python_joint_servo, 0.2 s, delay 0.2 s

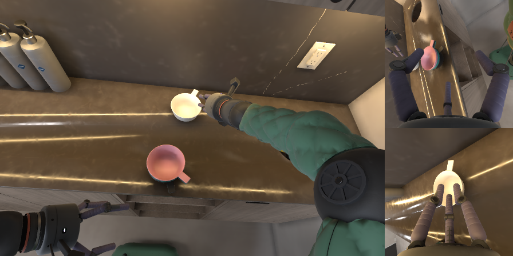R joints 14 36 22 80 86 15 69, 730 -217 123, 67 34 -66, 25 -94 -23, 23. L joints 1 -5 41 133 96 30 -9, 320 -5 177, 23 -75 -62, -96 -8 -26, 102. Torso joints 427. Camera 274 -126 706, 50 -8 -86, 3 -99 11
right.servo_j([0.240, 0.631, 0.387, 1.394, 1.494, 0.254, 1.211])
right.gripper.move(0.023)
left.servo_j([0.014, -0.092, 0.720, 2.313, 1.682, 0.526, -0.157])
left.gripper.move(0.102)
torso.move(0.427)

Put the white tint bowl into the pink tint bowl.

right.servo_j([0.227, 0.628, 0.516, 1.265, 1.673, 0.201, 1.092])
left.servo_j([0.014, -0.091, 0.720, 2.314, 1.681, 0.527, -0.157])
